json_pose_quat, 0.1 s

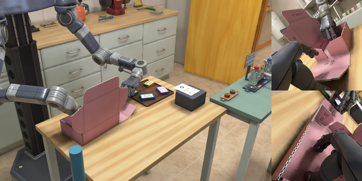R 534 -124 18, 5 0 -100, 7 100 1, 57, tips 15 11 124, 24 82 125, 6 82 125, -10 40 66, -21 39 59. L 545 123 44, 11 -59 -80, -28 75 -59, 83, tips 15 3 125, 23 -95 127, 6 -96 125, -10 -40 66, -22 -39 60. Base. Camera 1305 -756 741, -53 70 -48, 79 61 1
{"right": {"position": [0.534, -0.124, 0.018], "rotation": [0.026, 0.035, 0.999, 0.003], "gripper": 0.057, "thumb": [0.015, 0.011, 0.124], "index": [0.024, 0.082, 0.125], "middle": [0.006, 0.082, 0.125], "ring": [-0.010, 0.040, 0.066], "little": [-0.021, 0.039, 0.059]}, "left": {"position": [0.545, 0.123, 0.044], "rotation": [0.007, -0.152, 0.936, -0.316], "gripper": 0.083, "thumb": [0.015, 0.003, 0.125], "index": [0.023, -0.095, 0.127], "middle": [0.006, -0.096, 0.125], "ring": [-0.010, -0.040, 0.066], "little": [-0.022, -0.039, 0.060]}, "base": [0.000, 0.000, 0.000]}

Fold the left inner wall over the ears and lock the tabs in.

{"right": {"position": [0.533, -0.124, -0.004], "rotation": [0.024, 0.035, 0.999, -0.001], "gripper": 0.060, "thumb": [0.016, 0.012, 0.125], "index": [0.023, 0.092, 0.125]}, "left": {"position": [0.544, 0.099, 0.052], "rotation": [0.024, -0.160, 0.935, -0.314], "gripper": 0.070, "thumb": [0.016, -0.013, 0.126], "index": [0.023, -0.096, 0.127], "middle": [0.006, -0.090, 0.125], "ring": [-0.010, -0.040, 0.064], "little": [-0.021, -0.039, 0.058]}}
